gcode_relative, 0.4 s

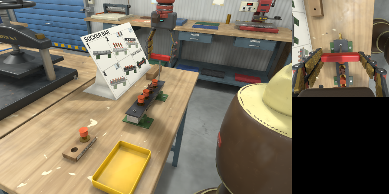R 480 -196 186, 2 -1 -100, -98 17 -2, 89. Camera 368 554 445, 19 -83 -53, -97 -24 2

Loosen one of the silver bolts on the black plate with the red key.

G91 G1 X1.0 Y-0.2 Z-0.9 A0.5 B0.0 C-51.2 S76.0
